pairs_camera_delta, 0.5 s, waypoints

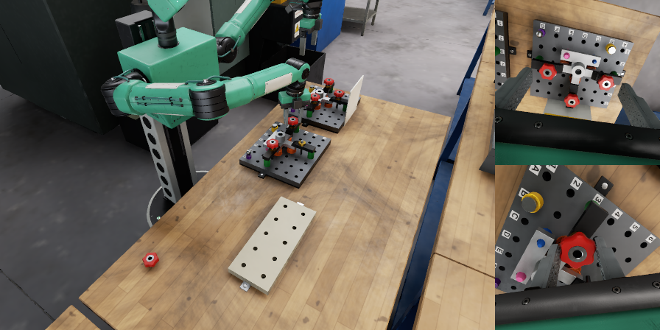R 177 -176 1241, 4 74 68, 98 -16 12, 44. L 253 -492 1321, 3 74 67, 51 -59 62, 110. Base. Camera 824, -4 -74 -67

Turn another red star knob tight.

R: position x=+1 y=+0 z=+0 rotation rx=+2.2 ry=+46.9 rz=+42.4 grip=-10 | L: position x=+0 y=+0 z=+0 | base forward=+0 left=+0 turn_left=+0.0
